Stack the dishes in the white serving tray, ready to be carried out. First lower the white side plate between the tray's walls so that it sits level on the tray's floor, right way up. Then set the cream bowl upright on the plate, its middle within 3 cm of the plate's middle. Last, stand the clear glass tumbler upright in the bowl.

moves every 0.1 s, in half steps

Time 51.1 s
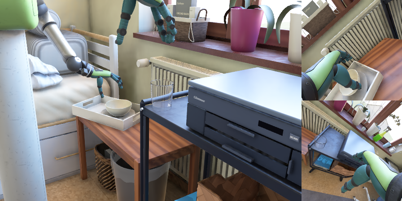C520 R497524422500600500591500541096t515488623i521606624m504606625r487607622l472604602e421444354 L455611595534593512413536466094t515508624i521399625m504398625r487398622l472398604e365518617

L542438421497514506500r500492499e524488509
L540440422496514507500e531490508
L543438422496514507500e534496505
L542438421497514509500
L540438422499514507500
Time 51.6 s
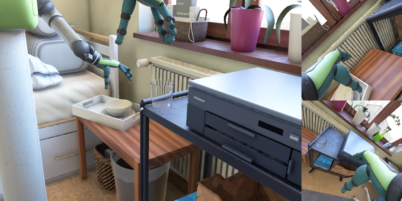C520 R497524422500600500591500541096t515488623i521606624m504606625r487607622l472604602e421444354 L466594573528596506407529477096t515512623i521395624m504394625r487393621l472396603e374517619

L540438422499514507500
L542438424497514509500
L543438422497514509500e565508490
L542438421499514507500e572506485
L540440422499514507500e574508480
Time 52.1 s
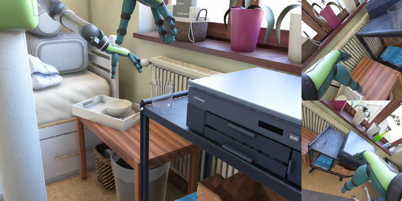C520 R497524422500600500591500541096t515488623i521606624m504606625r487607622l472604602e421444354 L477578552521598501403521489096t515512623i521395624m504394625r487393621l472396602e389519616

L542438421499514507500e580508474
L543440420499512507500e585506468
L544444418500514508500
L546452417500514508500
L546458414500514508500
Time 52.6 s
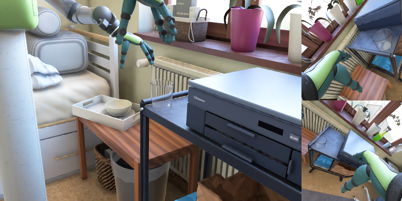C520 R497524422500600500591500541096t515488623i521606624m504606625r487607622l472604602e421444354 L489563529514599499401514501096t515512623i521395624m504394625r487393621l472396602e413521607

L546468411500514508500e590496439
L550474407500514508500e589492432
L550484407500514508500e579494426
L550490404500514508500e571494422
L548498405502514507500e563494419
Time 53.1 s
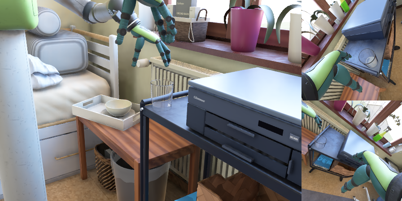C520 R497524422500600500591500541096t515488623i521606624m504606625r487607622l472604602e421444354 L503558503504600498401505515096t515512623i521395624m504394625r487393621l472396602e436520587

L548506408500514506500e556494418
L542510421500512506500
L532510440500508503500
L517508464499504501500
L508504486
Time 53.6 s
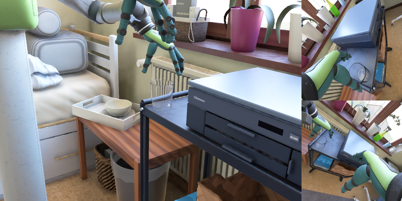C520 R497524422500600500591500541096t515488623i521606624m504606625r487607622l472604602e421444354 L511560487500600498403500523096t515512623i521395624m504394625r487393621l472396602e447518570

hold
hold
L499504501
L500522503503500500500
L502542504t500498501i500505501m500503500r500503500l500501501
